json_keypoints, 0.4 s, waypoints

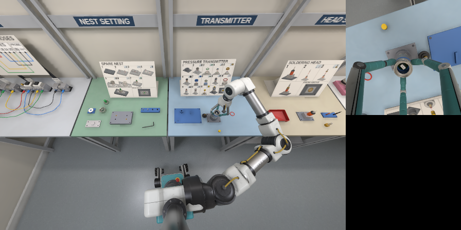R 518 -392 950, 1 0 -100, 80 60 1, 40, tips 0 -27 199, 22 14 199, -23 12 199. Base. Camera 128 -18 1777, 44 -5 -89, -11 -99 -1
{"arm": {"points": [516.9, -392.1, 1069.8, 494.2, -409.6, 949.4, 542.2, -373.4, 950.1], "thumb": [0.0, -27.0, 199.4], "index": [22.4, 14.1, 199.1], "middle": [-22.7, 12.5, 198.8]}, "base": [0.0, 0.0, 0.000]}

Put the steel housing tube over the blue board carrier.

{"arm": {"points": [517.2, -391.9, 1068.6, 500.7, -404.0, 948.3, 537.0, -378.1, 949.0], "thumb": [0.0, -14.9, 196.2], "index": [2.4, 4.7, 192.0], "middle": [-2.8, 4.5, 192.9]}, "base": [0.0, -0.5, 0.000]}
